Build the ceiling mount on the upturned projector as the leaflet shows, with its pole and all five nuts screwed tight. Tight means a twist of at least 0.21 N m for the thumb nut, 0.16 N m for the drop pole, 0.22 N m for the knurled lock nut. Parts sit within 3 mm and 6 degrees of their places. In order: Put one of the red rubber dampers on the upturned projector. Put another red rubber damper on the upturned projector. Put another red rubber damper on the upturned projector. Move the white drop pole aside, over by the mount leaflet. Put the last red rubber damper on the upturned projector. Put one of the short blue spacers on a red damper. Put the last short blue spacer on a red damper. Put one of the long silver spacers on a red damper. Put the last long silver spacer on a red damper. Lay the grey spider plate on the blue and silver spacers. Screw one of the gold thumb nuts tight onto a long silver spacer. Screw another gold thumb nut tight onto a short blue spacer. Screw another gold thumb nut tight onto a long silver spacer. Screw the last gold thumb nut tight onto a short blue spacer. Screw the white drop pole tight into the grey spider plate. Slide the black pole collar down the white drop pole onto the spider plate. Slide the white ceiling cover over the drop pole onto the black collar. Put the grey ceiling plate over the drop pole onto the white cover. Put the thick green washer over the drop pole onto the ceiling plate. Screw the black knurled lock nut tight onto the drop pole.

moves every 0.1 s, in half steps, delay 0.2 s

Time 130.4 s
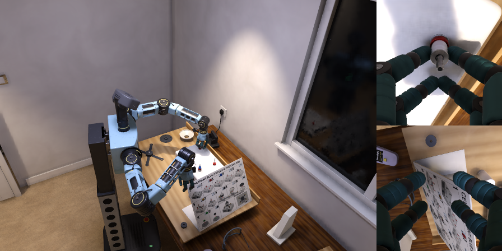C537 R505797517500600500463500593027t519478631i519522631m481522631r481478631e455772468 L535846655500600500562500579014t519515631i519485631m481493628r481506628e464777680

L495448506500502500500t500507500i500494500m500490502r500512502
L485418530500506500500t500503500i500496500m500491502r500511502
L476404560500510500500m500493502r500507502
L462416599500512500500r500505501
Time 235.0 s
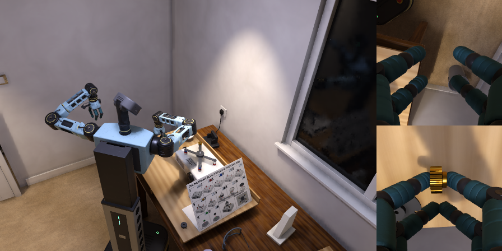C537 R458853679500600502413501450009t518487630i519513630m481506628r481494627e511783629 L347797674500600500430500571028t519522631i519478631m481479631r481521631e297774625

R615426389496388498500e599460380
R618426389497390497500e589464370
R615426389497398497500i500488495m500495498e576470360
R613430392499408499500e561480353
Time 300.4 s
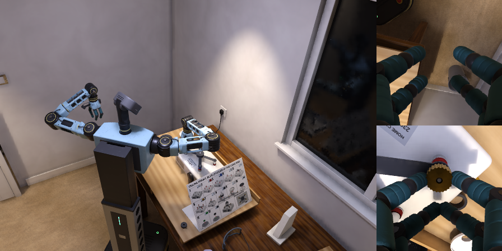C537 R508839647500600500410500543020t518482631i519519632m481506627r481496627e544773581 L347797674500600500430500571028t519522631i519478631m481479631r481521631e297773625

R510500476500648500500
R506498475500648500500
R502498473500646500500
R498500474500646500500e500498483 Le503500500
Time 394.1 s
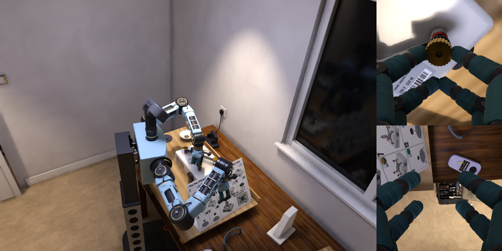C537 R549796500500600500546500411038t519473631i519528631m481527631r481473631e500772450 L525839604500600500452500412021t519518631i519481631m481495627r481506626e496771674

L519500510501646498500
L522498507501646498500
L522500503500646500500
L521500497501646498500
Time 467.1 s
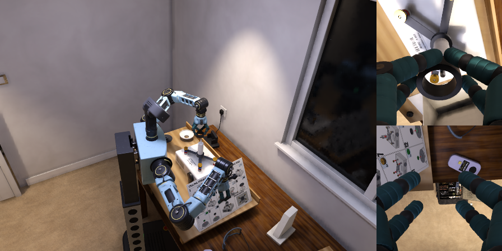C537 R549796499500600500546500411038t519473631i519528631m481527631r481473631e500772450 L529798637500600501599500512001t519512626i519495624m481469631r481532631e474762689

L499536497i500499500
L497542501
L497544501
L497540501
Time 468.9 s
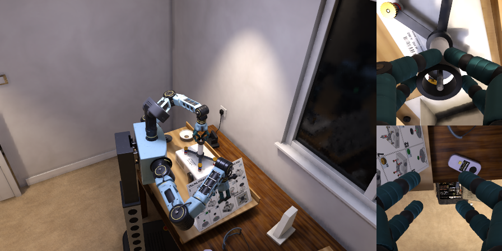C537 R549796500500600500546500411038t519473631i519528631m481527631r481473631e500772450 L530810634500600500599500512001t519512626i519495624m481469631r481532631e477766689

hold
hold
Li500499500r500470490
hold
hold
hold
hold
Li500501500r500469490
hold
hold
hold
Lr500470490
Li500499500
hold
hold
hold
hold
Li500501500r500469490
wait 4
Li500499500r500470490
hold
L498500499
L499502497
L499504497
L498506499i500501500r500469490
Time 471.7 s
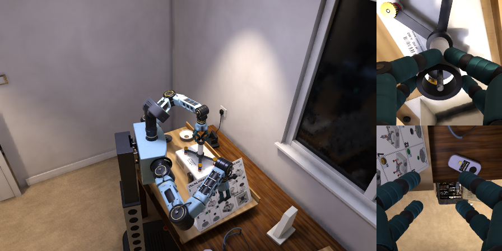C537 R549796500500600500546500411038t519473631i519528631m481527631r481473631e500772450 L530810634500600500599500512001t519512626i519495624m481469631r481532631e477766689

L498508499
L497510501
L497514501
L497520501r500470490
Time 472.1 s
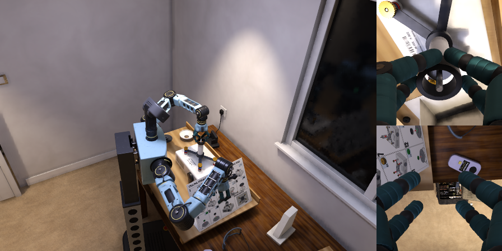C537 R549796500500600500546500411038t519473631i519528631m481527631r481473631e500772450 L530811634500600500599500512001t519512626i519495624m481469631r481532631e477766688

L498534503489500498500i500499500
L498550503473500497500
L497564505456500495500
L496572507441500492500
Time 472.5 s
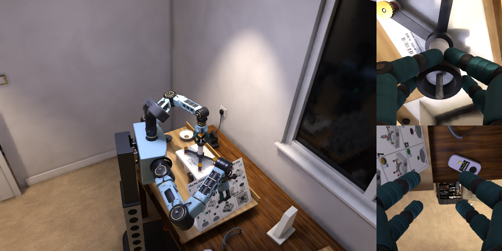C537 R549796500500600500546500411038t519473631i519528631m481527631r481473631e500772450 L530814634500600499599500512000t519512626i519496624m481469631r481532631e477768689

L496574507441500492500
L497572505451500491500i500501500r500469490
L497566501467500495500
L498556499
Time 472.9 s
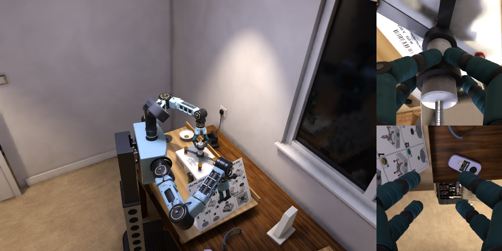C537 R549796500500600500546500411038t519473631i519528631m481527631r481473631e500772450 L530825634503596471599501512001t519512626i519495624m481469631r481532631e466775694

L498542499
L497528498
L497516498i500499500r500470490
hold
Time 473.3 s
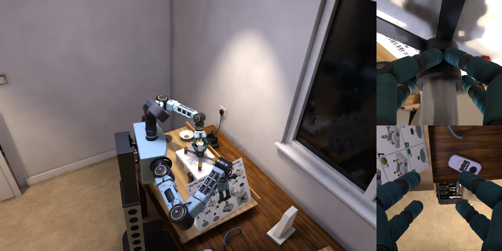C537 R549796500500600500546500411038t519473631i519528631m481527631r481473631e500772450 L530835634504591458599501512000t519512626i519496624m481469631r481532631e461780695

hold
hold
hold
Li500501500r500469490
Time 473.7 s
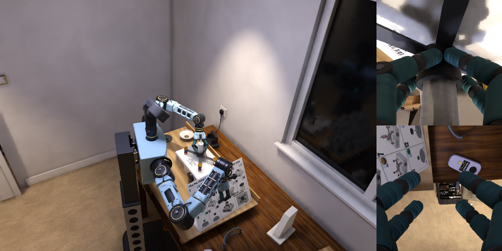C537 R549796500500600500546500411038t519473631i519528631m481527631r481473631e500772450 L530836634505591458599500512001t519512626i519495624m481469631r481532631e461780695

hold
hold
hold
hold
Li500499500r500470490
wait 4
Li500501500r500469490
hold
L498500499500498500500t500507503i500493504m500522495r500477495
L498498499t500526508i500468511m500497503r500503503
Lt500545506i500448509m500469502r500531502
L498498499501500498500t500544501i500448503m500467501r500533501
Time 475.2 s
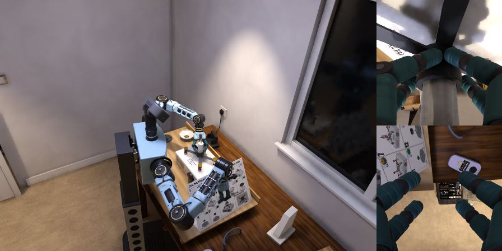C537 R549796500500600500546500411038t519473631i519528631m481527631r481473631e500772450 L530836634505591458599500512003t519514627i519494624m481471631r481529631e461780695

L496482502501502498500i500464497m500468497r500531497
L496458507503504499500t500512497m500484496r500516496
L488450540504508501500m500493498r500507498
L479460582509514501500
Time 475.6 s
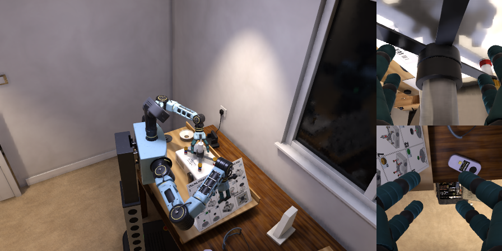C537 R549796500500600500546500411038t519473631i519528631m481527631r481473631e500772450 L530836634505591458599500512104t519562632i519441633m481441633r481559633e460780695

L470480622514522500500
L465498644519528500500
L460508656522532500500
L459514660523534501500
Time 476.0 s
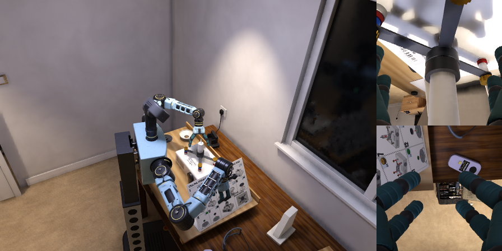C537 R549796499500600500546500411038t519473631i519528631m481527631r481473631e500772450 L528829644503592462600499506112t519566631i519434631m481434631r481566631e455778696

L459516660524534499500
L459516660527536499500
L457516659527536496500
L457516659528536494500
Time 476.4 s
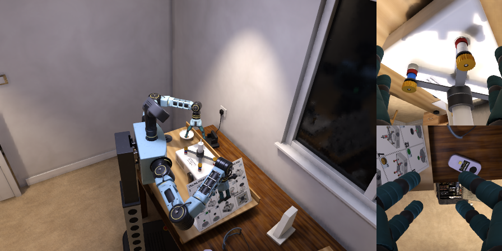C537 R549796500500600500546500411038t519473631i519528631m481527631r481473631e500772450 L522831670498596472599499487112t519566631i519434631m481434631r481566631e447777697

L457522659526536493500
L457528659526534493500
L461548647523532494500
L465570626520528494500
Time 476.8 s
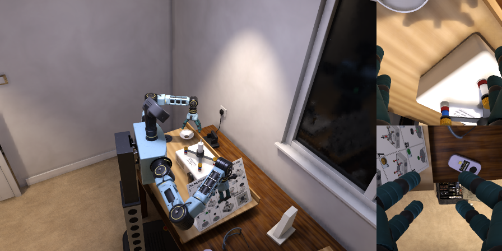C537 R549796500500600500546500411038t519473631i519528631m481527631r481473631e500772450 L516834695497599486595498468112t519566631i519434631m481434631r481566631e441777697

L474582591516522494500
L483584556512516496500
L490562527
L494536508
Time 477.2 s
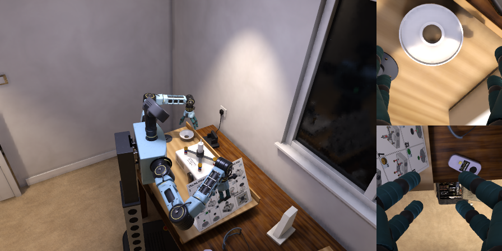C537 R549796500500600500546500411038t519473631i519528631m481527631r481473631e500772450 L511844717499600496588499453112t519566631i519434631m481434631r481566631e439777696

L497514501504502498500
hold
hold
L497500501
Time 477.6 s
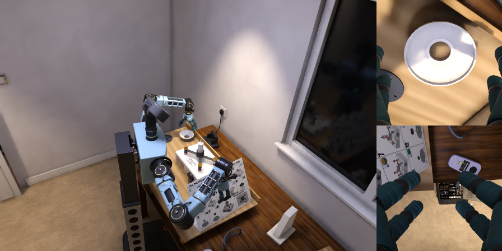C537 R549796500500600500546500411038t519473631i519528631m481527631r481473631e500772450 L510852720500600499586500449112t519566631i519434631m481434631r481566631e439779696

L497504498
L493518488
L490536479
L488554475
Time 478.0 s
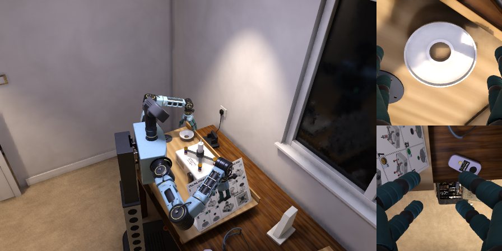C537 R549796500500600500546500411038t519473631i519528631m481527631r481473631e500772450 L509852720500600500586500449112t519566631i519434631m481434631r481566631e439779696

L489564476
L493564486
L496554492
L498534496
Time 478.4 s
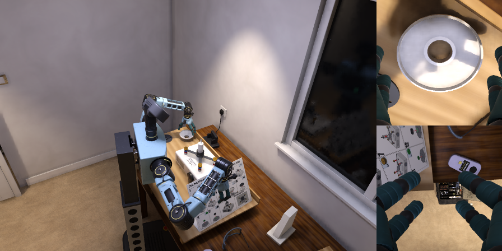C537 R549796500500600500546500411038t519473631i519528631m481527631r481473631e500772450 L508859717500600500586500449112t519566631i519434631m481434631r481566631e438779696

hold
hold
hold
hold
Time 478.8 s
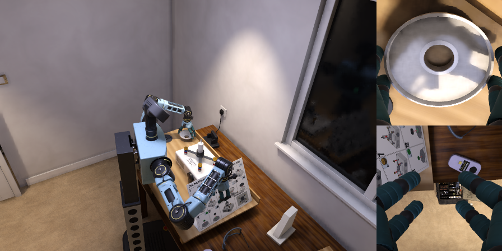C537 R549796500500600500546500411038t519473631i519528631m481527631r481473631e500772450 L508867716500600500586500449112t519566631i519434631m481434631r481566631e440781696

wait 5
Lt500491500i500508500m500508500r500492500
Lt500494502i500506502m500506502r500494502
Lt499500500i500501500m500501500r500500499
L499498497t500495501i500509502m500509502r500492502
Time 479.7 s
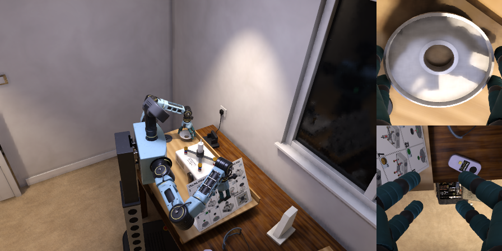C537 R549796500500600500546500411038t519473631i519528631m481527631r481473631e500772450 L508867716500600500586500449111t519563631i519436631m481436631r481564631e440781696

Lt500482502i500526504m500526504r500474504
Lt500472502i500543502m500542502r500458502
Lt500472502i500545501m500544501r500456501
hold
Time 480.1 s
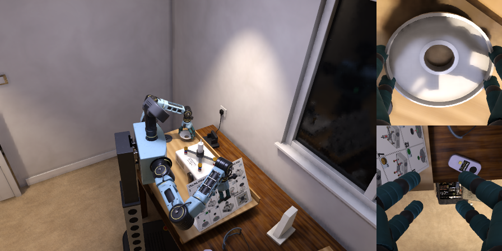C537 R549796500500600500546500411038t519473631i519528631m481527631r481473631e500772450 L508866716500600500586500449103t519558632i519439632m481440632r481560632e440781696

Lm500544501
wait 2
L498474499
L499446497
L502408487
L504382472
L510368452
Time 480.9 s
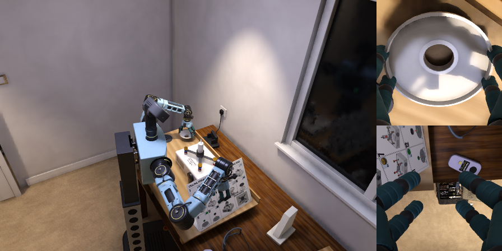C537 R549796500500600500546500411038t519473631i519528631m481527631r481473631e500772450 L508863716500600500586500449101t519557632i519440632m481440632r481559632e439780696

L516366432
L522372412
L525382397
L529392383
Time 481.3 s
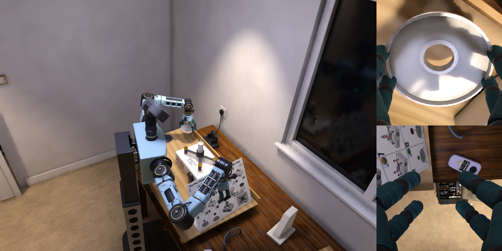C537 R549796500500600500546500411038t519473631i519528631m481527631r481473631e500772450 L510844709501600501586500449101t520557632i519440632m481440632r481559632e434777696

L532402375
L533410371
Re501500498 L533414366e574494504
L533418363e587490500
